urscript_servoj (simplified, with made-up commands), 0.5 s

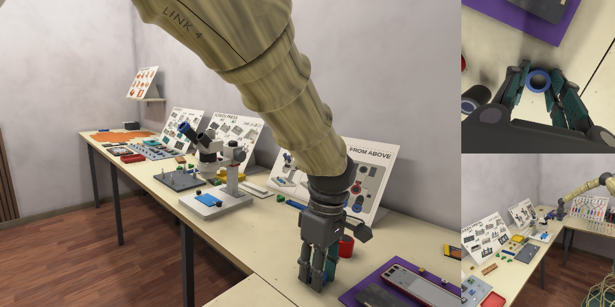R joints 130 52 12 84 -55 -53 -83, 739 -637 19, 0 0 -100, -100 7 0, 36. Torso joints 552. Base. Camera 299 -826 393, 66 70 -25, 73 -68 2
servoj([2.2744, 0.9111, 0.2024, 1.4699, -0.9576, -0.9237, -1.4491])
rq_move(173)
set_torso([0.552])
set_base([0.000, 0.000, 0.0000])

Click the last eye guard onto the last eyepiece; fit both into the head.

servoj([2.3165, 0.9047, 0.2256, 1.4518, -0.9594, -0.9927, -1.5871])
rq_move(197)
set_base([0.000, 0.000, 0.0003])
